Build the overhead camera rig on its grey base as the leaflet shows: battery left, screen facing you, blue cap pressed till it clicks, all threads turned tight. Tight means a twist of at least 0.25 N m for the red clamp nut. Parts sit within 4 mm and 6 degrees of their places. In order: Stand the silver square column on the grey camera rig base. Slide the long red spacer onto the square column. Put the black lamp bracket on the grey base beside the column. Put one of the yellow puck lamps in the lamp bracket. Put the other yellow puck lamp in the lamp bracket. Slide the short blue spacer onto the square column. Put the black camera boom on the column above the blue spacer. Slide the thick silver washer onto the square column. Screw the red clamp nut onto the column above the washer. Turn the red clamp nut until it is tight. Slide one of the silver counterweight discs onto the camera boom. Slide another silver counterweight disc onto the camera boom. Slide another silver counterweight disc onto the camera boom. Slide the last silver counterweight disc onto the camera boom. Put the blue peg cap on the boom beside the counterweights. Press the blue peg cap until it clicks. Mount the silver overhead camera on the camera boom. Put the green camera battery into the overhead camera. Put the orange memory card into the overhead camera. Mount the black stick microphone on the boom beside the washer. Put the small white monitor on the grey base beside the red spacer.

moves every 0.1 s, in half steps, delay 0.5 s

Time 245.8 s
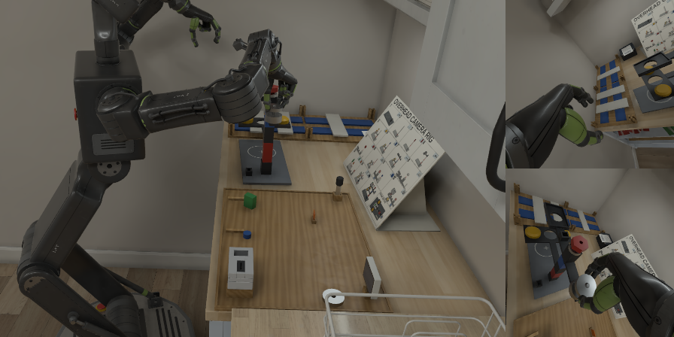C527 R527626597496600499566503575042t515517624i524574625m506575625r490543556l478542551e500589503 L467604698516598506409518464060t515490624i524416626m506415626r490460566l479461559e384609713

R498506498
hold
hold
R498502498t502520496i499490498m499491498
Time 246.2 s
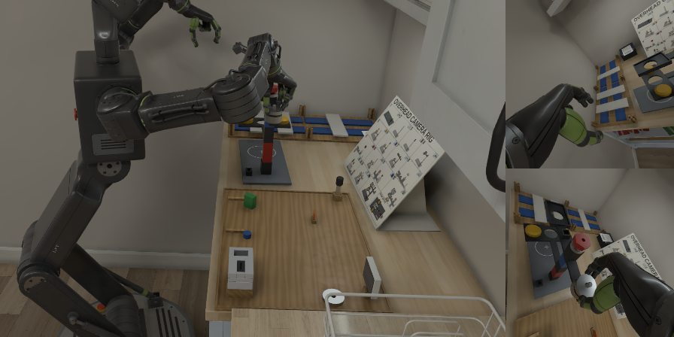C527 R527628597496600499566503575042t515517624i524574625m506575625r490543556l478542551e500589503 L467604698516598506409517464060t515490624i524416626m506415626r490460566l479461559e384609713

Rt501508499i500496499m500496499
Rt500499500i500501500m500501500
Rt500498500i500503500m501503500
Rt500496500i500505500m500505500
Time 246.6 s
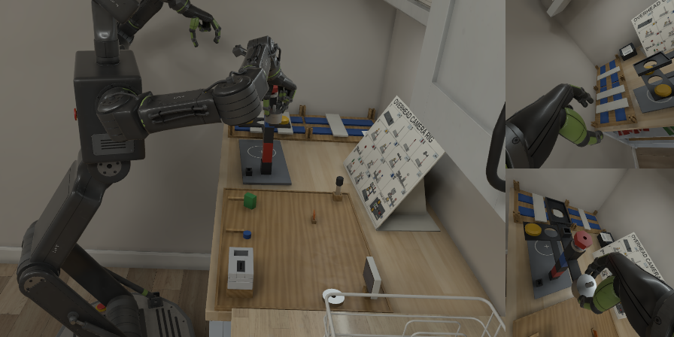C527 R527630597496600499566503575042t515517624i524574625m506575625r490543556l478542551e501590503 L467604698516598506409518464060t515490624i524416626m506415626r490460566l479461559e385609713

Rt500493500i500509500m500508500r500498504l500499503
Rt500495500i500507500r500499503
Rr500498507l501498506
R499494496r500499504
R498474498r500500504l500500503
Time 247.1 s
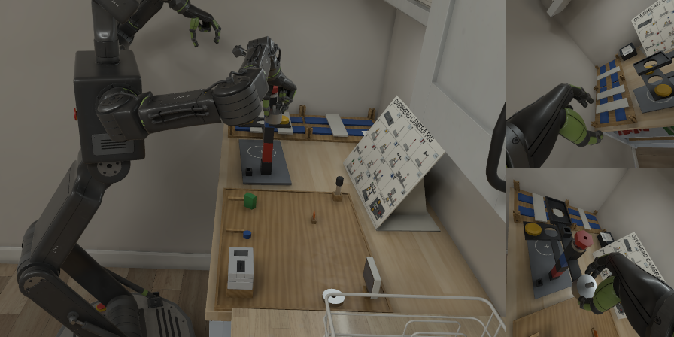C527 R527630597496600499566503575047t515514624i524576625m506577625r490543556l478542551e501590503 L467604698516598506409517464060t515490624i524416626m506415626r490460566l479461559e385609713

R499452496t500501500r500500502l500500502
R505454470r500500502
R515472435500502500500t500499500i500501500m500501500
R523496410500506500500r500499501l500500501e474514435
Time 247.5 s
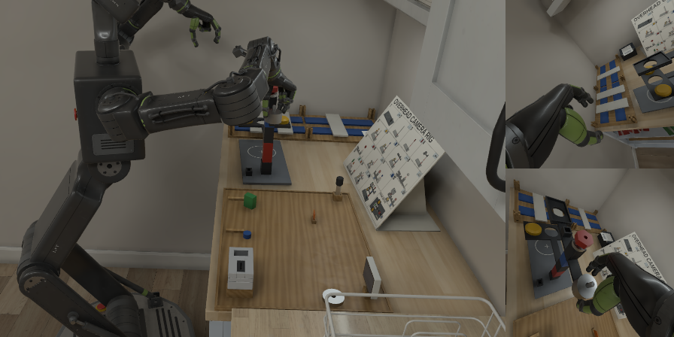C527 R527630597496600499566503575060t515509624i524584625m506584625r490542560l478540555e501590503 L467604698516598506409517464060t515490624i524416626m506415626r490460566l479461559e385609713

R524518401500508500500m500501500r500499501e467522426
R525530399500510498500
R524534403500512498500r500500501
R522536404498512500500l501500500
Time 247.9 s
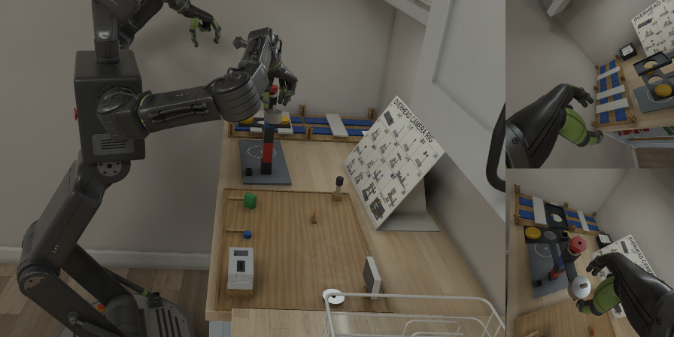C527 R528622593496600499566503575060t515510624i524584625m506584625r490541565l478539559e498589498 L467605698516598506409517464060t515490624i524416626m506415626r490460566l479461559e385609713

R522536404498512500500
R524538403500514500500
R524538403500514500500
R524540405498514500500
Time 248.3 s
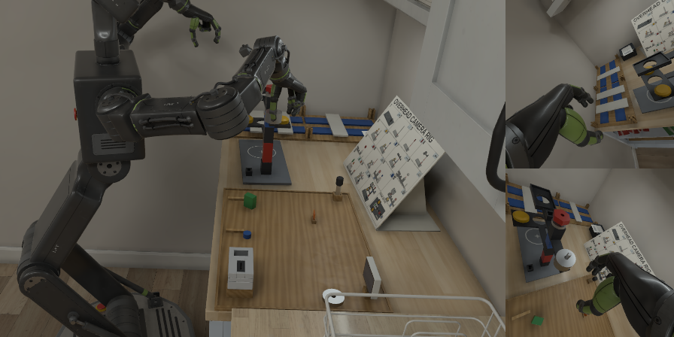C527 R533626575497600500570503571061t515509624i524585625m506585625r490540566l478539559e493593486 L467604697516598506408518464060t515490624i524416626m506415626r490460566l479461559e385609713

R524540405498514500500e455522462
R523540407498514500500e457520467
R521540406500514498500e454520468
R521542406500514498500
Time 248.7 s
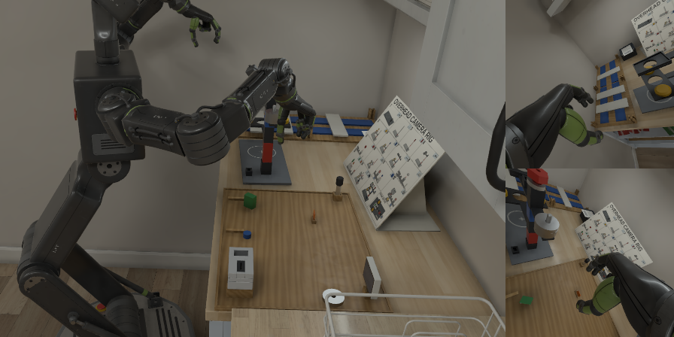C527 R539634554497600500577502564062t515508624i524585625m506585625r490540566l479539560e484602473 L467604698516598506409518464060t515490624i524416626m506415626r490460566l479461559e384609713

R523542407498514498500
R523544408498516500500
R521544408500514500500
R521544408500514500500
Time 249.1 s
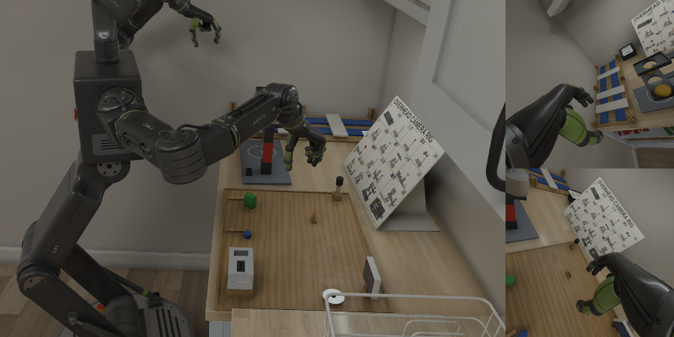C527 R544643533497600499583503556062t515508624i524585625m506585625r490540566l479539560e474607465 L467604698516598506409517464060t515490624i524416626m506415626r490460566l479461559e385609713

R523546408498514498500
R523548410498512498500
R520548412500512500500
R522550414500512500500
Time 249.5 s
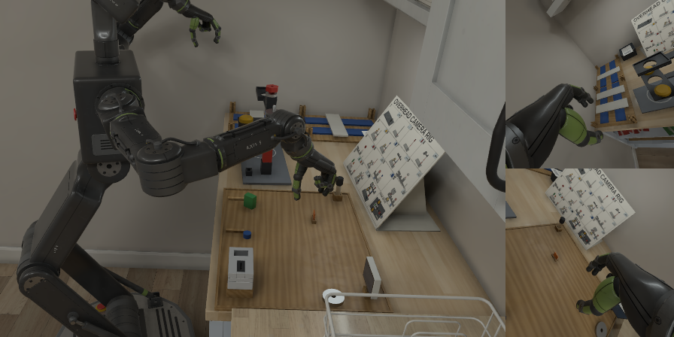C527 R550653513498600499589502546062t515508624i524585625m506585625r490540566l479539560e466611460 L467604697516598506409518464060t515490624i524416626m506415626r490460566l479461559e385609713

R522552414498510498500
R519554422498508498500
R517554432500506498500
R512550453500504500500
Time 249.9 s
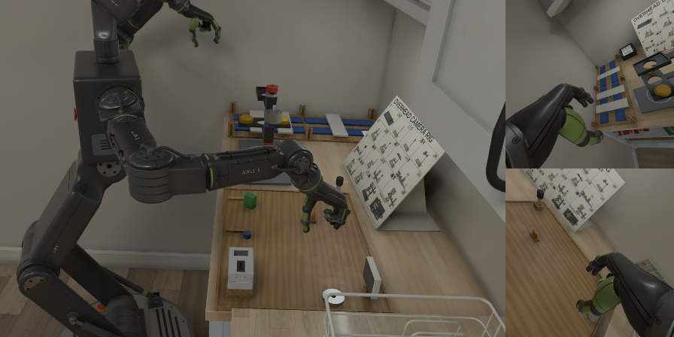C527 R555664493498600499593502537062t515508624i524585625m506585625r490540566l479539560e462614458 L467604697516598506409518464060t515490624i524416626m506415626r490460566l479461559e385609713

R506544477498502500500
R501526492
R498508500
hold
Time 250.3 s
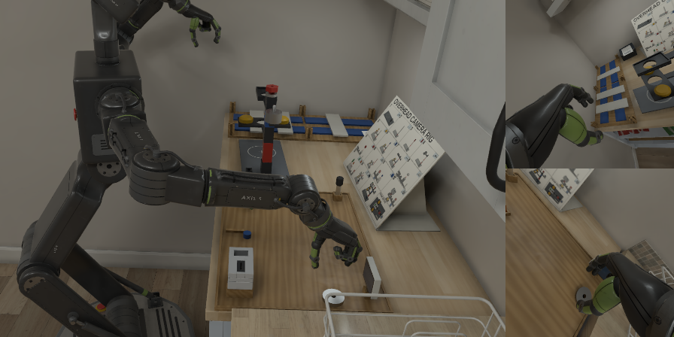C527 R560676474498600499595502530062t515508624i524585625m506585625r490540566l479539560e464615458 L467604697516598506409518464060t515490624i524416626m506415626r490460566l479461559e385609713

hold
hold
hold
hold
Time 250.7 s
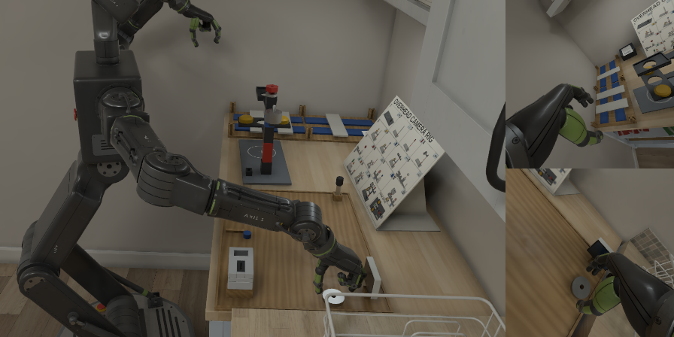C527 R562685467498600499596502528062t515508624i524585625m506585625r490540566l479539560e467616460 L467604697516598506409518464060t515490624i524416626m506415626r490460566l479461559e385609713

R497496504
hold
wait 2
R500498500
R500504500
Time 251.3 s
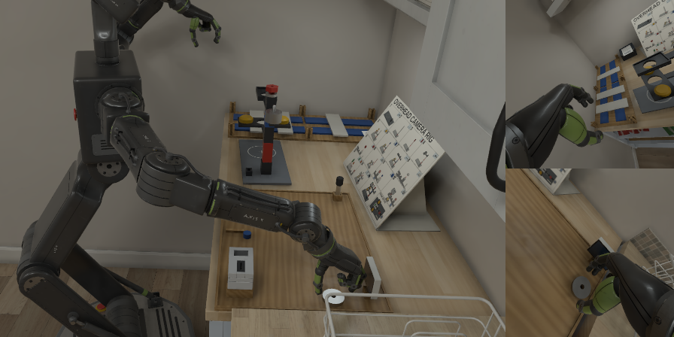C527 R562685467498600499596502528062t515508624i524585625m506585625r490540566l479539560e467616460 L467604697516598506409518464060t515490624i524416626m506415626r490460566l479461559e385609713

R500508500
R500508500
R500508500
R500510498
R498510500
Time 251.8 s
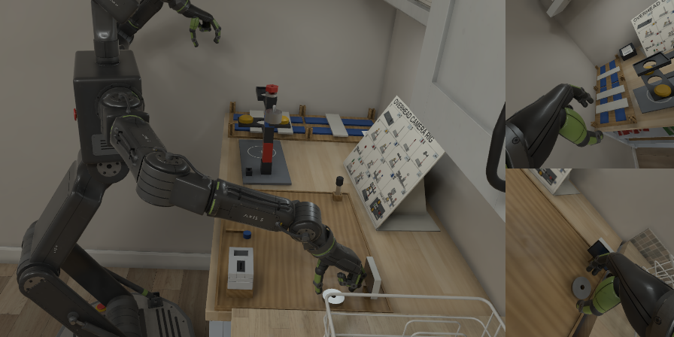C527 R562686468498600499596502528062t515508624i524585625m506585625r490540566l479539560e467617460 L467604697516598506409518464060t515490624i524416626m506415626r490460566l479461559e385609713

R498508502
R498508502
R498508500
R498508500
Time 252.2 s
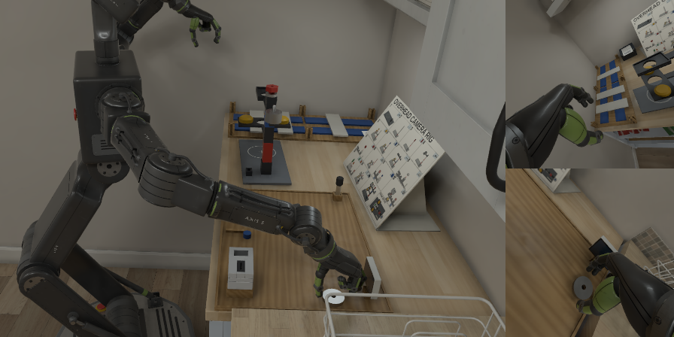C527 R562688468498600499596502528062t515508624i524585625m506585625r490540566l479539560e468617461 L467604697516598506409518464060t515490624i524416626m506415626r490460566l479461559e385609713

R498508500
R498498500
hold
hold
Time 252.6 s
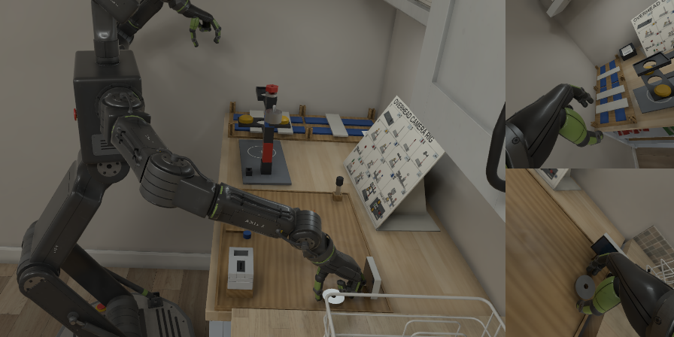C527 R562691467498600499596502528062t515508624i524585625m506585625r490540566l479539560e469618461 L467604697516598506409518464060t515490624i524416626m506415626r490460566l479461559e385609713

hold
hold
Rm500501501
Rt500504500i500496500m500497501
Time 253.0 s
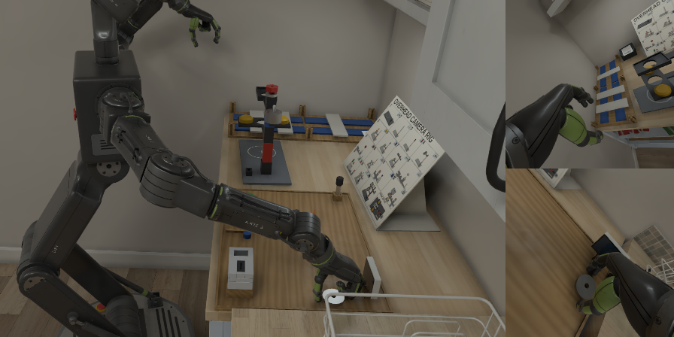C527 R562691467499600499596502528062t515508624i524585625m506585625r490540566l479539560e469618461 L467604697516598506409518464060t515490624i524416626m506415626r490460566l479461559e385609713

R498498502500500502500t500512500i500487500m500488500
Rt500512500m500488500
Rt500507500i500497500m500492500
Rt501503500i499501500m500502500r500500499
Rt501512498i499497499m500498498r500500497l500500498
Rt502520496i499491499m500494498
R500494500t501519496m500492498r500500497l501500497
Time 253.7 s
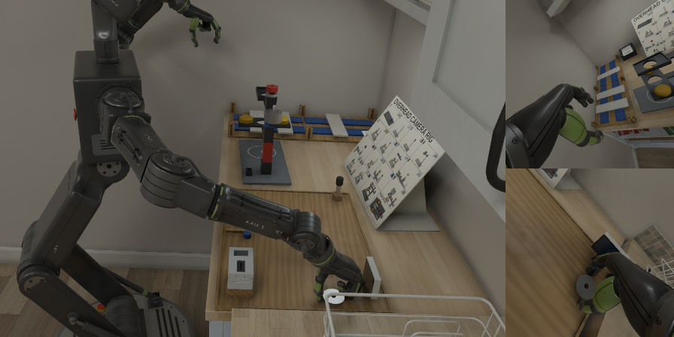C527 R562691468498600499596502528047t515515624i524576625m506578625r490540566l479539560e469618461 L467604697516598506409518464060t515490624i524416626m506415626r490460566l479461559e385609713

R500488500t501522495i499486498m500487497r500500497
R500480500i498485497r500500497l501500498
R498474500r500500497l500500498
R496468501r500500497l500500498
R498464502
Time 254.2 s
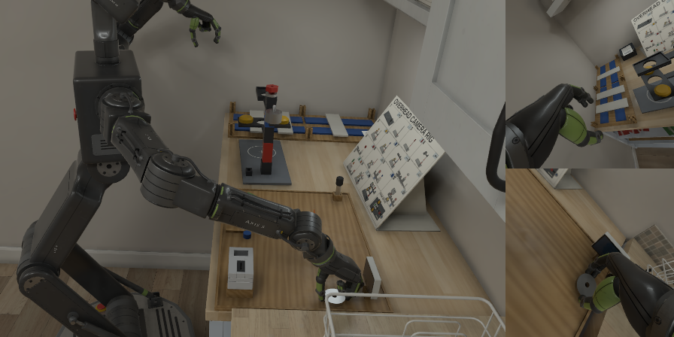C527 R562691467498600499596503528043t515518624i524577625m506577625r490540564l479539558e469618461 L467604697516598506409518464060t515490624i524416626m506415626r490460566l479461559e385609713

R498470502t501511497i500494499m500493499r500501497l500501498
R498474500t499485504i501508502m500506503r500500505l500499504
R498482500i501509503l500499504
Ri501507502
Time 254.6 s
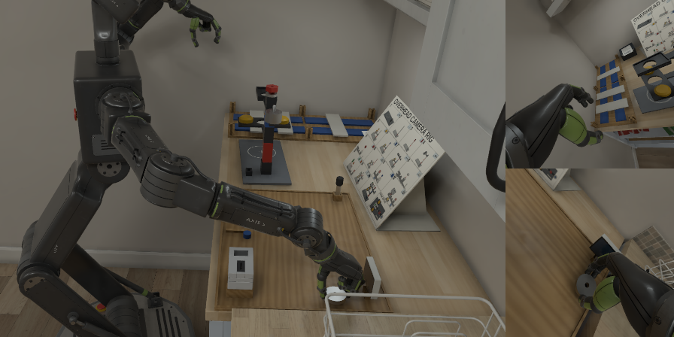C527 R562687467497600499596503528034t515523624i524572625m506573624r490540560l479539555e468617461 L467604697516598506409517464060t515490624i524416626m506415626r490460566l479461559e385609713

Rr500500502l500500502
Rt500494500i500505500m500505500r500500502
Rt500485500i500515500m500515500l500500502
Ri500514500
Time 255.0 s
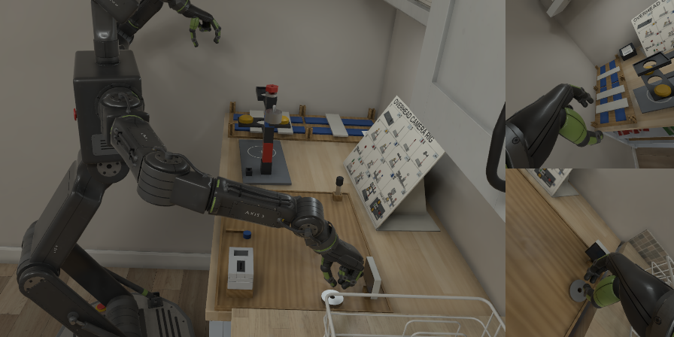C527 R562682467498600499596503528011t516538621i523563623m506564623r490540559l479540554e467616460 L467604697516598506409518464060t515490624i524416626m506415626r490460566l479461559e385609713

hold
hold
Rr500500501
hold
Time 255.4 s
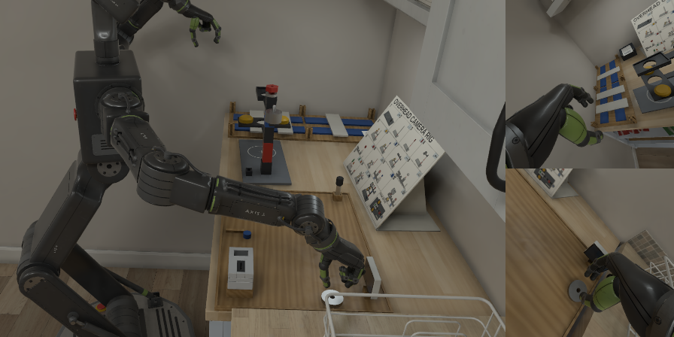C527 R562681467498600499596503528038t515521624i524573625m506574625r490540565l479539558e467616460 L467604697516598506409518464060t515490624i524416626m506415626r490460566l479461559e385609713

hold
R498496500
R496494499
R494494497
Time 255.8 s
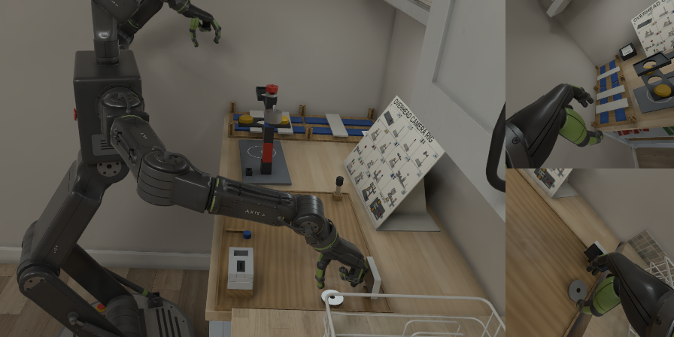C527 R562681467498600499596503528062t515509624i524585625m506585625r490540566l478539560e467616460 L467604697516598506409518464060t515490624i524416626m506415626r490460566l479461559e385609713

R494512497
R496530499
R498524500
hold
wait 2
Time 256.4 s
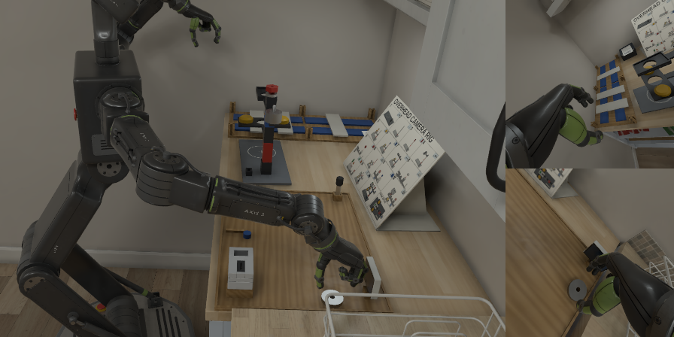C527 R562681467498600499596503528062t515509624i524585625m506585625r490540566l478539560e466616460 L467604697516598506409518464060t515490624i524416626m506415626r490460566l479461559e385609713

R498500502
R496504501500502500500
R496508501
R496508501
R498510502
R498510502
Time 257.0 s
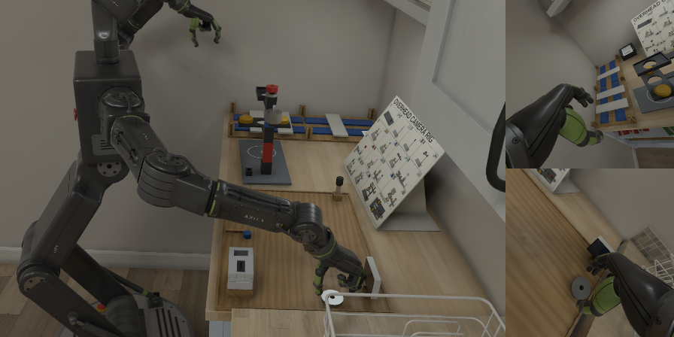C527 R562685467497600499596503528062t515509624i524585625m506585625r490540566l478539560e467617460 L467604697516598506409518464060t515490624i524416626m506415626r490460566l479461559e385609713

R498508500
R498508500
R498508502
R498508502
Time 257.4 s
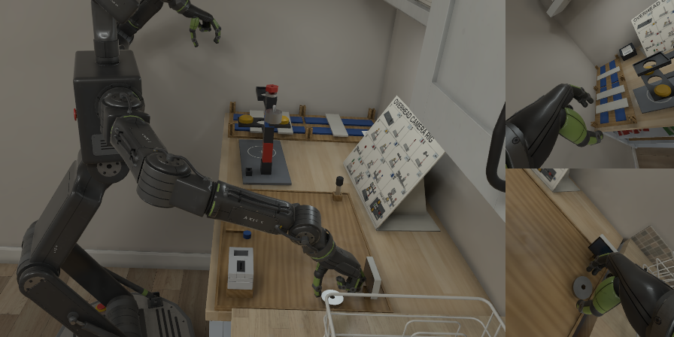C527 R561687467497600499596503528062t515509624i524585625m506585625r490540566l478539560e467617460 L467604697516598506409518464060t515490624i524416626m506415626r490460566l479461559e385609713

R498510500
R498510500
R498496500
R498496500i500501500
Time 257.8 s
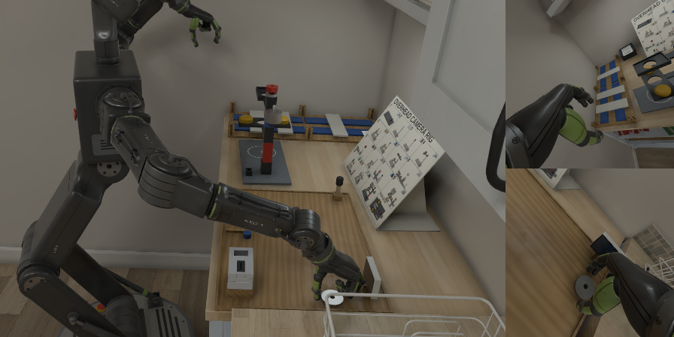C527 R561690467497600499596503528062t515509624i524585625m506585625r490540566l478539560e468618461 L467604697516598506409518464060t515490624i524416626m506415626r490460566l479461559e385609713

hold
hold
hold
hold
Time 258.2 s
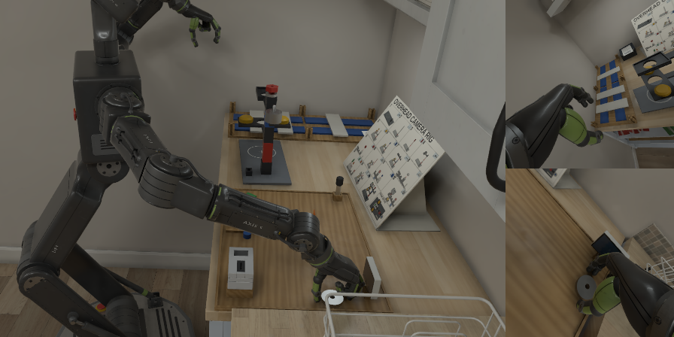C527 R561691467498600499596502527061t515509624i524585625m506585625r490540566l478539560e468618461 L467604698516598506409518464060t515490624i524416626m506415626r490460566l479461559e385609713

Rt500513500i500488500m500488500
hold
Rt500512500i500488500m500488500
Rt500502500i500501500m500501500r500500499
Rt501511498i499498499m500497498r500500497l501501498
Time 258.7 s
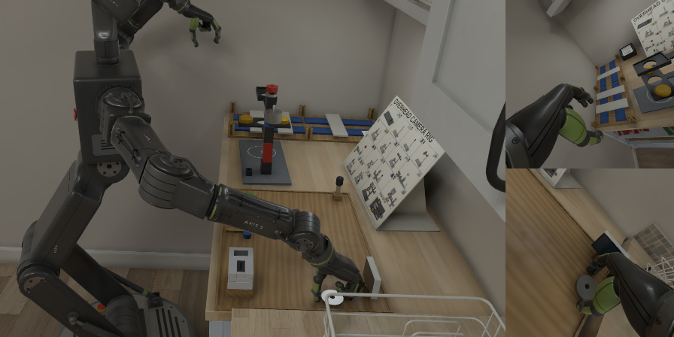C527 R561691467497600499596503528062t515509624i524585625m506585625r490540566l478539560e468618461 L467604697516598506409518464060t515490624i524416626m506415626r490460566l479461559e385609713

Rt502520496i499494498m500493497
R498494500t501520496i499492499m500491498r500500497l501500497
R498488500t501522495i499488498m500487497r500500497l500500497
R498482500i499487498
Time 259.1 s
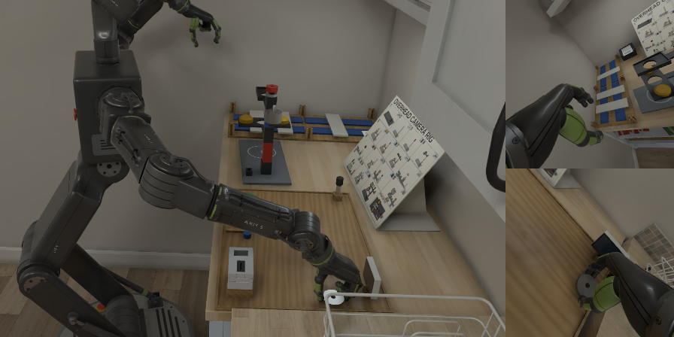C527 R561691467497600499596503528044t515517624i524575626m506576626r490540566l478539560e468618461 L467604697516598506409518464060t515490624i524416626m506415626r490460566l479461559e385609713

R498478500m500487497r500500497l500500498
R498472502t502521495i499490499r500500497l501501498
R498468502
R498466502t502521495i499491498r499501498l500501498
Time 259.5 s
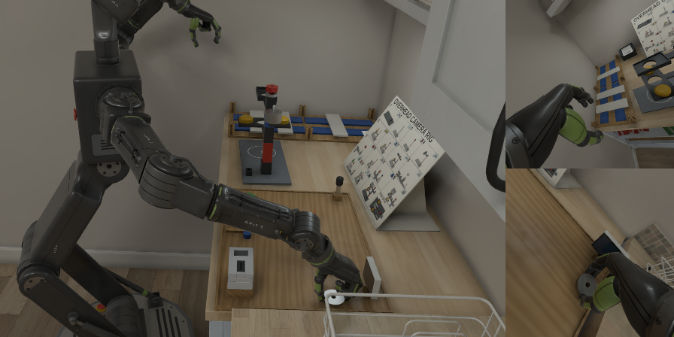C527 R561690467497600499596503527040t515521624i524575625m506576625r491540562l479539556e468618461 L467604697516598506409518464060t515490624i524416626m506415626r490460566l479461559e385609713

R498468502t502518495i499492498m499492498l500500498
R498476500t502515497i499494499m499493499r499501498l500501498
R498488500t502513497i499495499m500495499r500501499l500501499
Rt502511497i499496499m500495499r500501499
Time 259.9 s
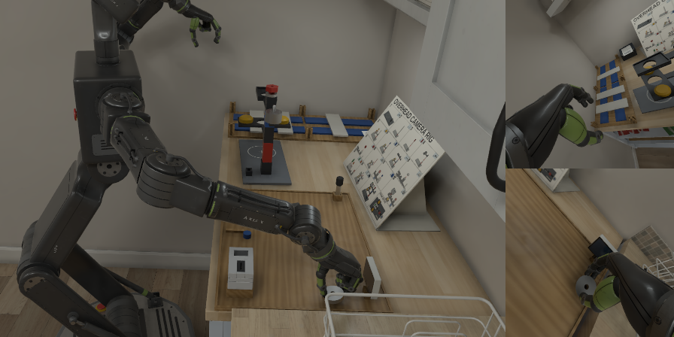C527 R561685467497600499596503528035t515523624i524572625m507573624r491540559l479540554e467617460 L467604697516598506409518464060t515490624i524416626m506415626r490460566l479461559e385609713

R498496502t501510498m500496499r500502499
Rt501509498i499497499
R497498504t501512497i499496499m500495499
R497502506498500500500t501514497i500495499
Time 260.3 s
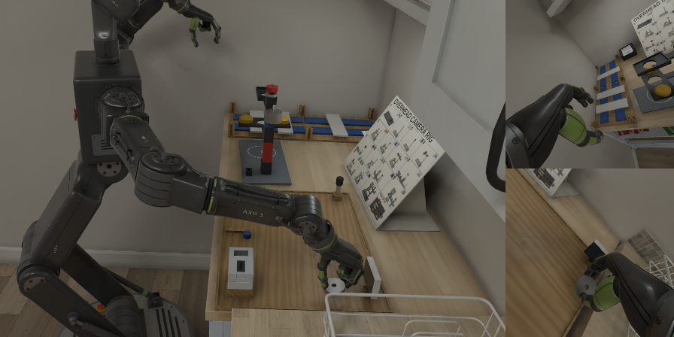C527 R561681467497600499596503528035t515523624i524572625m506573625r490541557l479541552e466616459 L467604697516598506409518464060t515490624i524416626m506415626r490460566l479461559e385609713

R497506508t501515497i500494499m500494499
R497506508t501516496
R499506508t501515496m500493498
R499504508t501514497
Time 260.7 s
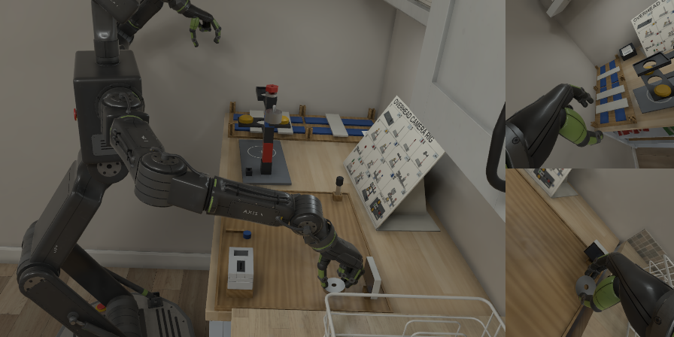C527 R561681467497600499596503528036t516522624i523572625m506573625r490543556l478542551e466616459 L467604697516598506409518464060t515490624i524416626m506415626r490460566l479461559e385609713

R499504508t501513497m500494498
R499504508
R499506508t501512497i499495499
R497506506
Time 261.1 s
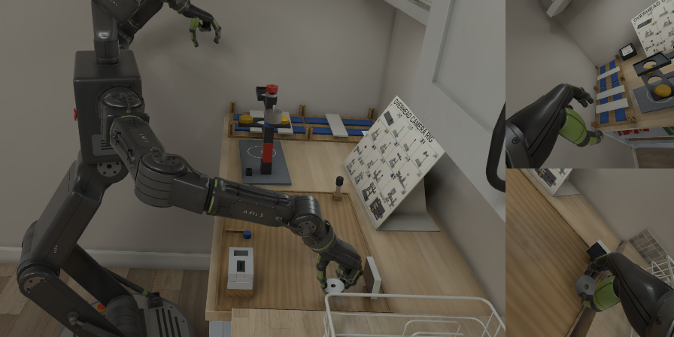C527 R561683468497600498596503528035t516523624i524572625m506574625r490543556l478542551e466616459 L467604697516598506409518464060t515490624i524416626m506415626r490460566l479461559e385609713

R497508504t501514497
R497508504
R497506504t501517496i499493499m499492499
R498506502
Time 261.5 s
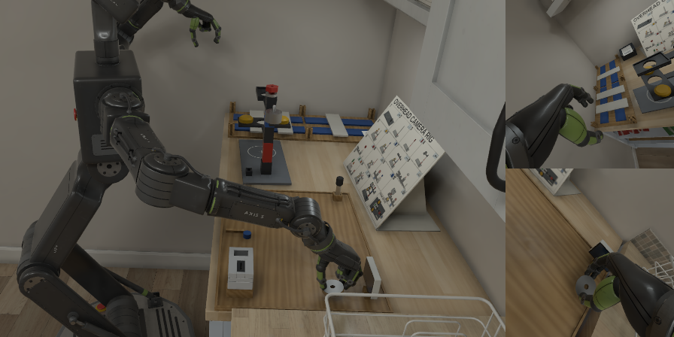C527 R561685470497600498596503528035t516523624i524572625m507573625r490543556l478542551e467617460 L467604697516598506409518464060t515490624i524416626m506415626r490460566l479461559e385609713

R498508502t501515496
R498508502
R498508500t501513497i499494499m500493498
R498508500t501512497i499495499m500494498
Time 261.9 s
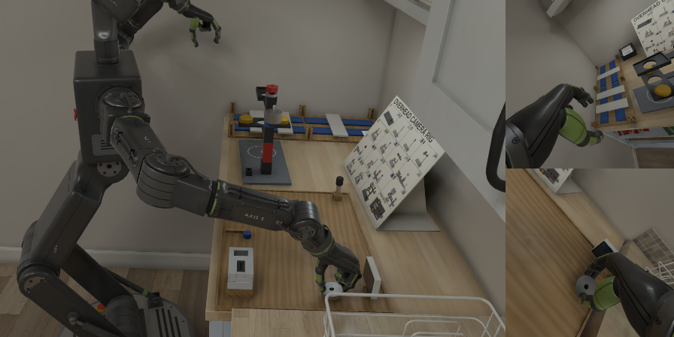C527 R561687470497600498596503528035t516523624i524572625m507573625r490543556l478542551e467617460 L467604697516598506409518464060t515490624i524416626m506415626r490460566l479461559e385609713

R498496502t500506499i500498500m500497499
Rt501500500i500501500m500501500
Rt500498500i500502500m500502500
Rt500496500i500505500m500504500
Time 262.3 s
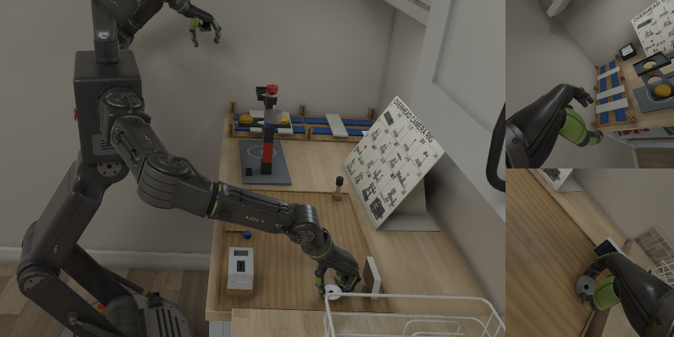C527 R561689471497600498596503528035t515522624i524572625m506573626r490543556l478542551e467618460 L467604697516598506409518464060t515490624i524416626m506415626r490460566l479461559e385609713

Rt500487500i500511500m500511500r500499502l500499501
Rt500484500i500511500m500510500r500499504l501497503
Rt500490500r500497505l501498505
R498498500t500497500r500499506
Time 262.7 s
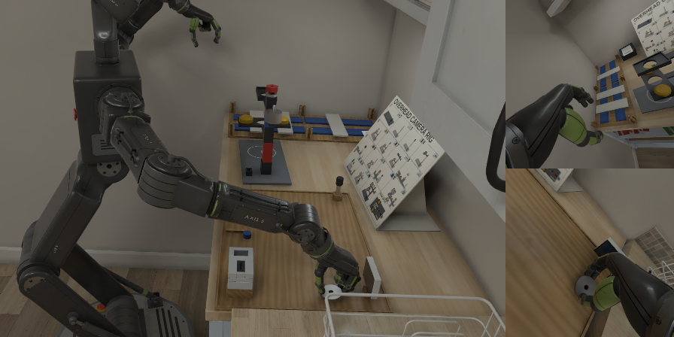C527 R561689471497600498596503528037t515522624i524572625m506574626r490543556l478542551e468618460 L467604697516598506409518464060t515490624i524416626m506415626r490460566l479461559e385609713

Rt500501500l500500502
R498498498r500501503l500500502
R496500497r500500502
R496504497r500500502l500500502
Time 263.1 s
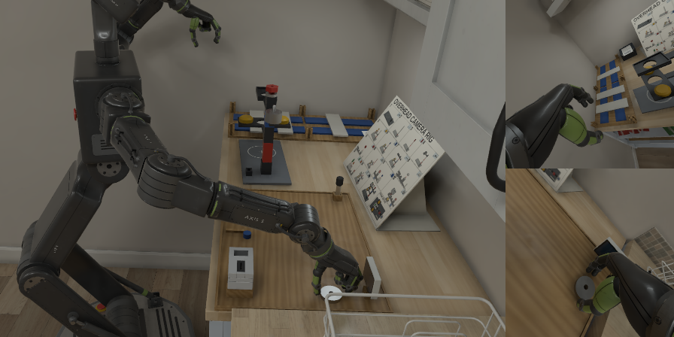C527 R561689471497600498596503528063t515507624i524584625m506585625r490541560l479539554e467618460 L467604697516598506409518464060t515490624i524416626m506415626r490460566l479461559e385609713

R498506498l500500502
R498508500
R498510500
R498498500
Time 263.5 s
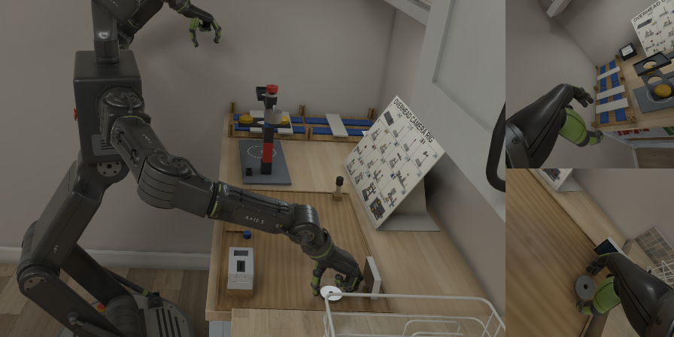C527 R561690470497600498596503528062t515508624i524585625m506585625r490541564l479539557e467618460 L467604697516598506409518464060t515490624i524416626m506415626r490460566l479461559e385609713

Rm501501500
hold
R498498500
hold
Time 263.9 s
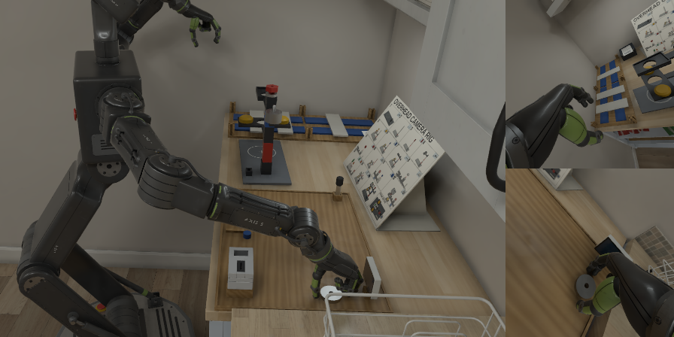C527 R561691470498600498596502527062t515508624i524585625m506585625r490541566l478539559e468618461 L467604697516598506409518464060t515490624i524416626m506415626r490460566l479461559e385609713

hold
R498498502
R498500502t500507500i500494500m500494500
Rt500513500i500488500m500488500
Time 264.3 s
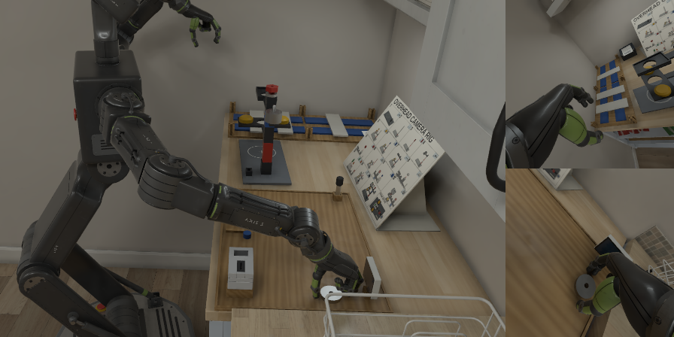C527 R561691470498600498596503528062t515508624i524585625m507585625r490541566l478539560e468618461 L467604697516598506409518464060t515490624i524416626m506415626r490460566l479461559e385609713

Rt500512500i500488500m500488500
Rt500499500i500499500m499500500
Rt500504499i500501499m499500499r500500499l501500499
Rt501514498i499497499m499495498r500500497l501500497
Rt502522496i499492499m500491498
R498492500t501519496i499491499m500491498r500500497l501500497
R498486500t501521495i499487498m500487497r500500497
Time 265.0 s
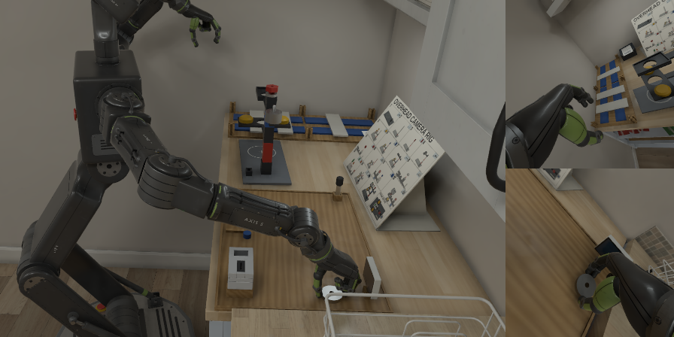C527 R561691470498600498596503528046t515516624i524576626m507577625r490541566l478539560e468618460 L467604697516598506409518464060t515490624i524416626m506415626r490460566l479461559e385609713

R500478500m500486497l500500498
R500472500r500500497l500500498
R498468502t501519495i499490498m500489497l500500498
R498468502t499487504i501504502m500505503r500500502l499501504
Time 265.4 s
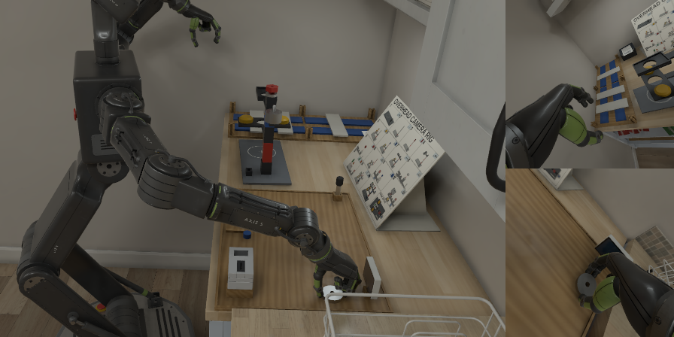C527 R561691470497600498596503528043t516520624i524577625m506578625r490540563l479539556e467618460 L467604697516598506409518464060t515490624i524416626m506415626r490460566l479461559e385609713

R498472502l500500506
R498482500r500500503
R498492500r500500502
Rr500500502
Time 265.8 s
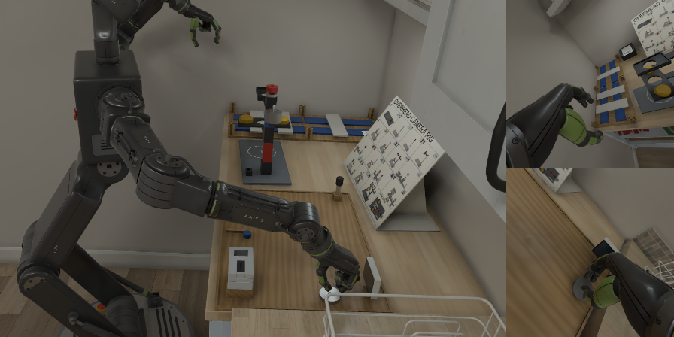C527 R561687470497600498596503527012t516538620i523565623m506565622r490540560l479539554e467617460 L467604697516598506409518464060t515490624i524416626m506415626r490460566l479461559e385609713

Rt500492500i500508500m500507500r500500502
R498500502t500485500i500515500m500515500r500500502
R498502500
R496504499
